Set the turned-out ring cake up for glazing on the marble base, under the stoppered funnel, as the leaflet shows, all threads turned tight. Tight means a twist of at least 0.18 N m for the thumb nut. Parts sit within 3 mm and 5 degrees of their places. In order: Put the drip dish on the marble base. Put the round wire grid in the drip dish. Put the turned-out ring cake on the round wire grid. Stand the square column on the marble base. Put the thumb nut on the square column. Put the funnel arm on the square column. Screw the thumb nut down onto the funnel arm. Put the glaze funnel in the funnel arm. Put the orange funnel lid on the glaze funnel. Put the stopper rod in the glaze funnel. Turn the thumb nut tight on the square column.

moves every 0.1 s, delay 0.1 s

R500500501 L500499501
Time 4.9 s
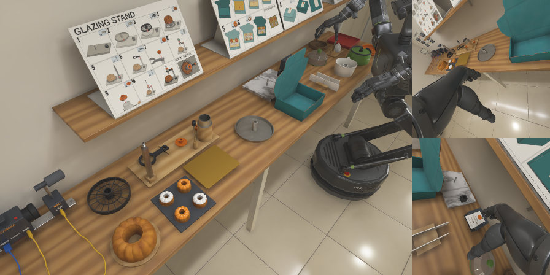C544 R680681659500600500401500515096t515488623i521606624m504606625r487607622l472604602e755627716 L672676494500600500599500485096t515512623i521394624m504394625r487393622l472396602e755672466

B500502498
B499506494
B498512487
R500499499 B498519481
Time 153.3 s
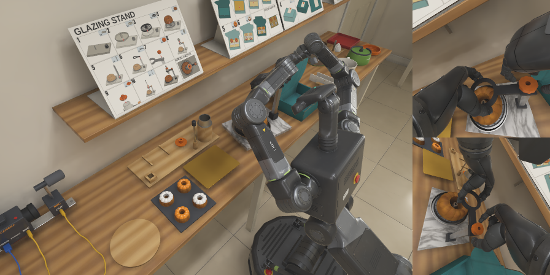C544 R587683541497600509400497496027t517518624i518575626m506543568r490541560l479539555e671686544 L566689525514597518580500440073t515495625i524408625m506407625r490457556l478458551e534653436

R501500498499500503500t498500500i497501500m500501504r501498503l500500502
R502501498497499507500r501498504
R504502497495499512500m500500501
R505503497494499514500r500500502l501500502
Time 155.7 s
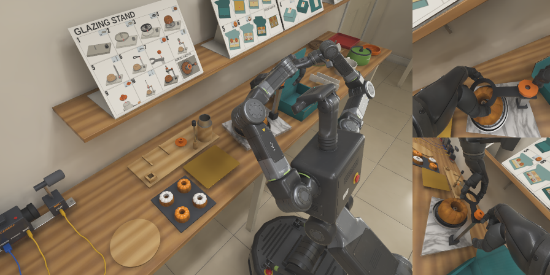C544 R598685541474597499403474498026t515517624i514574625m506543574r490540566l479539559e691697536 L565689525514597518580500440073t511496624i524408625m506407625r490457556l478458551e533653436

R489500487i502503501m500500501
R486500492i501508501 Lt509469497i498515500
R486500498i500507501
R488500502i499508501 Lt501469496i499517500m500514499
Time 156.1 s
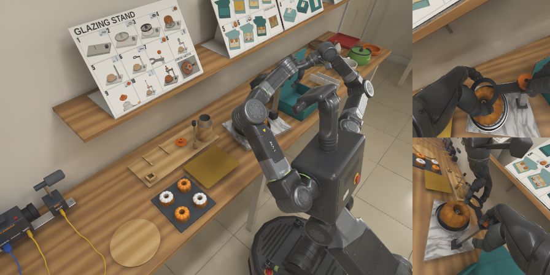C544 R595685537474597499403474496024t515517624i517570625m506543574r490540566l479539559e689696537 L565689525514597518580500440073t518495624i523407625m505408625r490457556l478458551e534653436

R489500505i499509501
R491499508i498510500 Lt500469496m501514499
R493499512i498509500
R498499512501501500500 Lt498469496
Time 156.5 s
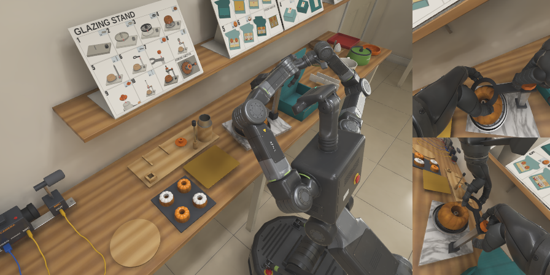C544 R591686538474597499403474496029t515518624i517580626m506543575r490540566l479539559e686695539 L566689525514597518580500440073t518496624i524407625m505408625r490457556l478458551e534653436

R502499510i498500500
R507498507i498497500
R509498505i498495499
R511498503i499495499
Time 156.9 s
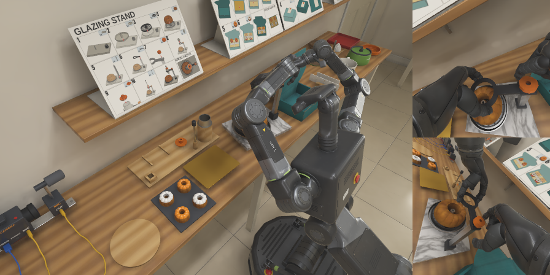C544 R592686543474597499403474496030t515517624i514582626m506543575r490540566l479539559e685695539 L566689525514597518580500440073t515496624i524408625m506407626r490457556l478458551e534653436

R511499500i500494499
R511499497i501495500
R510499493
R509499490i502495500 Lt505469497i498515500
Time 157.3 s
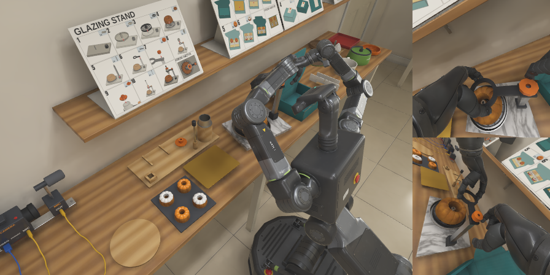C544 R596686543474597500403474497028t515517624i514578625m507543575r490540566l479539559e688696538 L566689525514597518580500440073t512496624i524408625m506407626r490457556l478458551e534653436

R506498488
R502498487i502496500
R497499486 Lt508469497
R493499487i502501501
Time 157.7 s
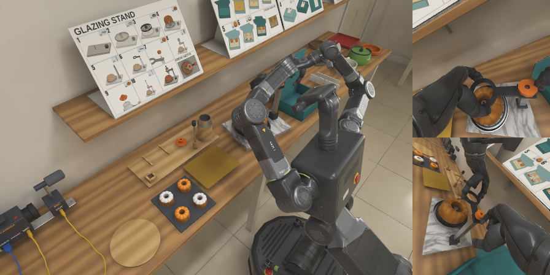C544 R599685540474597500403474497025t515517624i514571625m507543574r490540566l479539559e691697536 L565689525514597518580500440073t511495624i524408625m506407626r490457556l478458551e533653436

R490500488i502504501
R487500492i501509502
R486500497i500508501
R487500501i499509501e492496504
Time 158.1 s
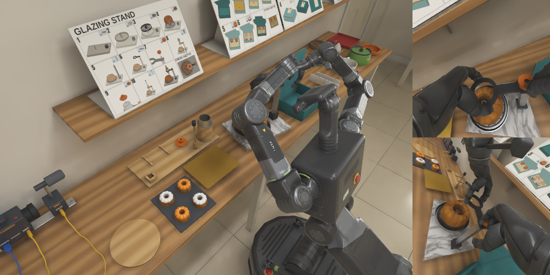C544 R595685537474597500403474496024t515518624i517570625m507543575r490540566l479539559e689696537 L565689525514597518580500440073t517495624i523407625m505407626r490457556l478458551e533653436

R488500505i499510501e493496503 Lt500469496
R491499509i498510500e494497502
R494499512i498508500e495499502
R498499512e497501501 Lt498469496
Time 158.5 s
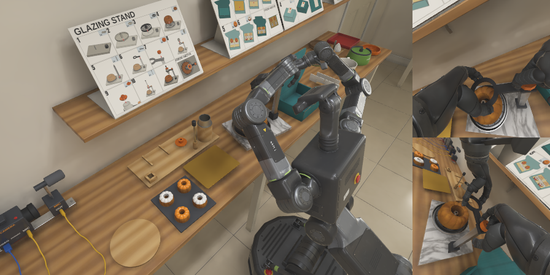C544 R591686538475597499403475496029t515518624i517580626m507543575r490540566l479539559e686695539 L566689525514597518580500440073t518495624i524407625m506408626r490457556l478458551e534653436

R502498510i498499500e500501499
R506498507i498497499e504501498
R509498505i498496499
R511499503i499495499
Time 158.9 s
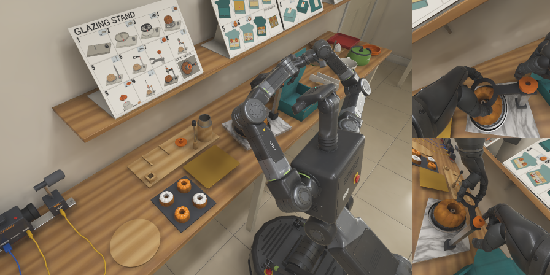C544 R592686543474597499403474496030t515517624i514582625m507543575r490540566l479539559e686695539 L566689525514597518580500440073t514495624i524407625m506407626r490457556l478458551e534653436

R512499500i500495500
R511499497i501494500
R510499493
R508498490i502495500 Lt505469497
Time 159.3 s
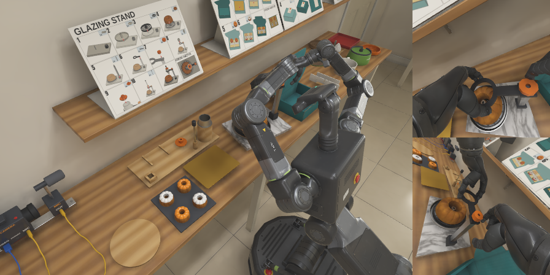C544 R596686543474597500403474497029t515517624i513579625m507543575r490540566l479539559e689696537 L566689525514597518580500440073t512496624i524408625m506407626r490457556l478458551e534653436

R506498488i502495500
R502498486i502495500
R498499486 Lt508469497
R493500487i502501501
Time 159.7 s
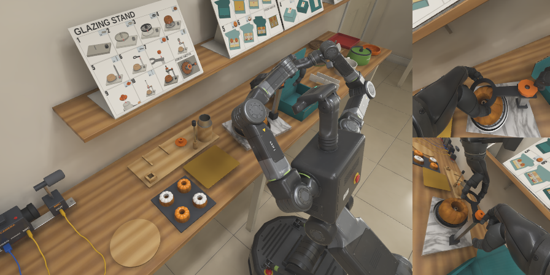C544 R599686540474597500403474497025t515517624i514571625m507543574r490540566l479539559e691696536 L565689525514597518580500440073t511495624i524408625m506407626r490457556l478458551e533653436

R490500489i502504501
R487500493i501507501
R486500497i500508501
R486500501i499510501
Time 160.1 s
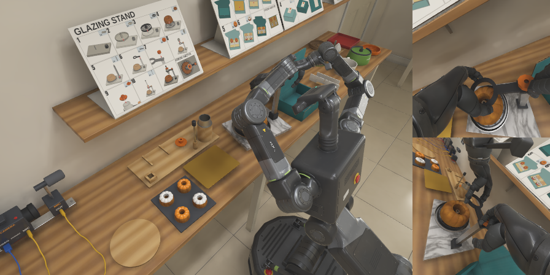C544 R595686537474597500403474496023t515518624i517568625m507543575r490540566l479539559e689696537 L565689525514597518580500440073t517495624i523407625m505407626r490457556l478458551e533653436

R487500505i498512501 Lt501470496i499517500
R491500509i498511501
R494499511i498509500 Lt499470496
R497499508
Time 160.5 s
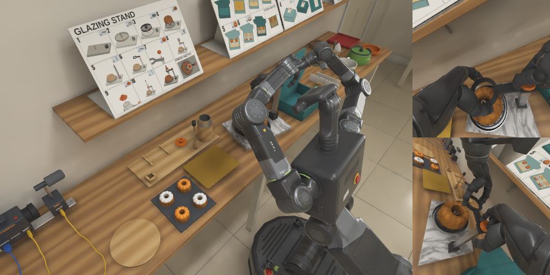C544 R591686538475597499403475496029t515518624i517581626m507543575r490540566l479539559e686695539 L566689525514597518580500440073t518495624i524407625m506407626r490457556l478458551e534653436

Ri498500499
Ri498498500
Ri498497500
Ri499496500
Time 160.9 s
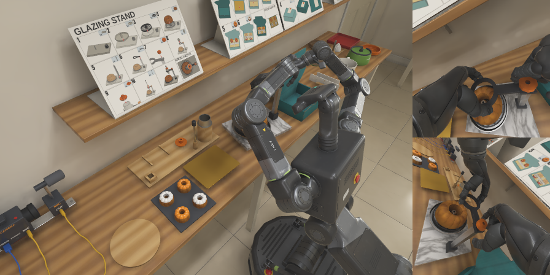C544 R591686540474597499403474496030t515517624i514582626m507543575r490540566l479539559e685695539 L566689525514597518580500440073t516495624i524407625m506407626r490457556l478458551e534653436

Ri500495500 Lt499469496
R501498501i500494500
R502498505
R505498507i500494499
R508498507499500500500i501494499
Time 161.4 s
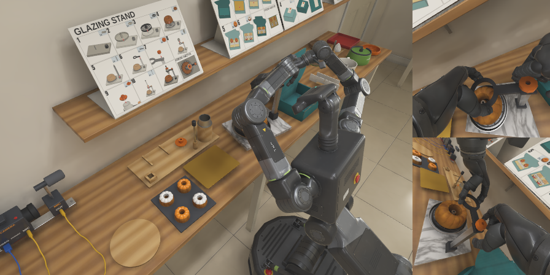C544 R591686541474597499403474496029t515517624i514580626m507543575r490540566l479539559e685695539 L566689525514597518580500440073t515495624i524407625m506407626r490457556l478458551e534653436

R511498505i501493499
R512499502
R512499498 Lt504469497
R511499495i501497500
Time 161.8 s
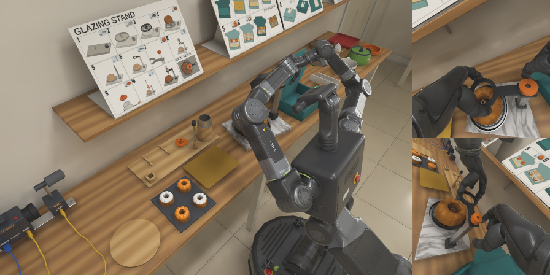C544 R594686544474597498403474497027t515517624i514575625m507543575r490540566l479539559e687696538 L566689525514597518580500440073t512496624i524408625m506407626r490457556l478458551e534653436

R509498492
R507498489i501499500
R504499487 Lt506469497i498515500
R500499486
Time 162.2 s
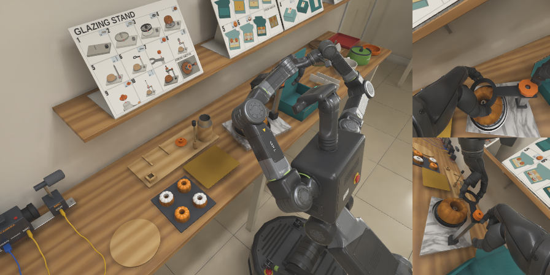C544 R598686542474597499403474497026t515517624i514574625m507543575r490540566l479539559e690697537 L566689525514597518580500440073t511496624i524408625m506407626r490457556l478458551e533653436

R495499486i501502501 Lt508469497
R491499488i501505501
R488500491i501508502
R487500495i501510501
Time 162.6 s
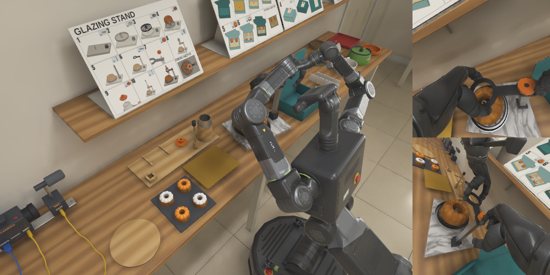C544 R597686538474597499404474497023t515518624i515569625m507543574r490540566l479539559e690696537 L565689525514597518580500440073t515495624i523408625m505407626r490457556l478458551e533653436

R487500499i500510501
R487500503i499512501
R488500507i499512501 Lt500469496
R491500511i498511500
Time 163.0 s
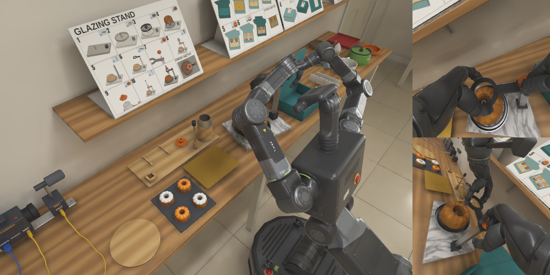C544 R593686537474597498403474496025t515518624i518572626m507543575r490540566l479539559e687696538 L565689525514597518580500441073t517495624i523407625m505407626r490457556l478458551e534653436

R496499513
R500499510
R504498507i497498500
R507498506i497496500
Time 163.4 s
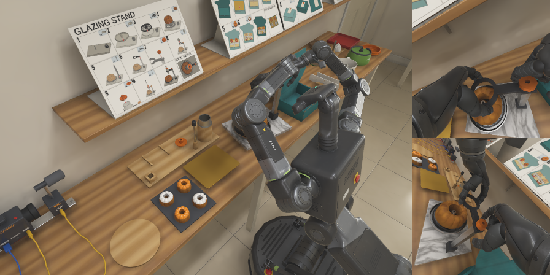C544 R591686541474597498403474496031t515518624i516584626m507543575r490540566l479539559e685695540 L566689526514597518580500440073t517495624i524407625m506407626r490457556l478458551e534653436

R510498505i498494500 Lt500469496
R512499502i500493500
R512499498i501493500
R511499495
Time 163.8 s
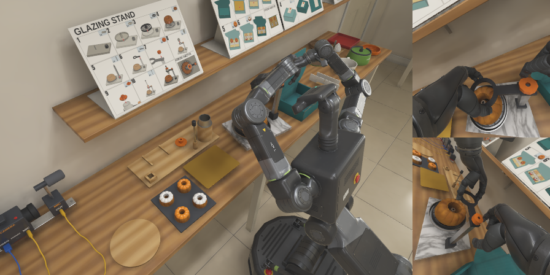C544 R594686544474597498403474497030t515517624i513581626m507543575r490540566l479539559e687696538 L566689525514597518580500440073t514496624i524408625m506407626r490457556l478458551e534653436

R509499491i502494499
R507499489i502495499
R504498487 Lt506469497
R500498486
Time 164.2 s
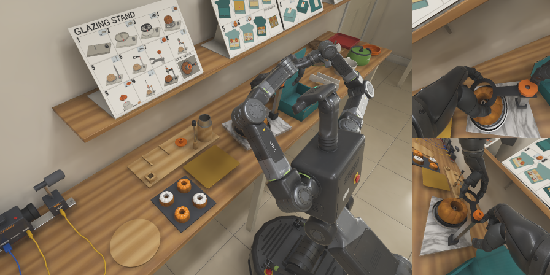C544 R598686542474597499403474497027t515517624i514575625m507543574r490540566l479539559e690697537 L566689525514597518580500440073t511496624i524408625m506407626r490457556l478458551e533653436

R495499487
R491500488i502503501 Lt509469497
R488500491i501507501
R486500495i501509502e493496503
